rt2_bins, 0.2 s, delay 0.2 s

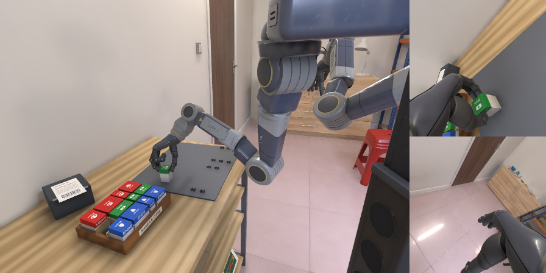R 533 -64 1058, 0 0 -100, 100 0 0, 96, tips 15 -12 123, 21 106 124, 4 106 125, -13 107 122, -28 104 102. L 307 565 837, -26 5 -97, -18 -98 0, 35, tips 15 -21 124, 24 -72 125, 6 -71 125, -10 -40 66, -21 -39 59. Base. Camera -450 377 1259, 93 4 -37, 2 -100 -5

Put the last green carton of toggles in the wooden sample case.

0 128 128 128 128 128 128 0 128 128 128 128 128 128 128 128 128 128 128 128 128 128 128 128 128 128 127 128 130 212 128 131 128 128 130 128 128 125 128 128 128 128 128 128 128 128 128 128
